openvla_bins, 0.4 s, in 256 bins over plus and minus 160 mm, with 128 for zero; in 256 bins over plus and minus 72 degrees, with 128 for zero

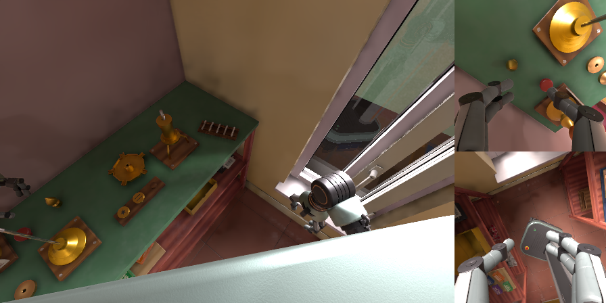R 245 212 678, 1 53 85, 56 70 -44, 51, tips 0 -35 146, 12 33 146, -12 34 147. L -656 161 641, -4 61 79, 7 79 -61, 54, tips 0 36 145, 12 -35 147, -12 -34 147. Base. Camera 770, 0 -54 -84

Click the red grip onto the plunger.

128 128 128 128 128 128 104 128 128 128 128 128 128 128 128 128 101 185 130 132 90 87 108 128 128 128 128 128 128 128 128 128 128 128 128
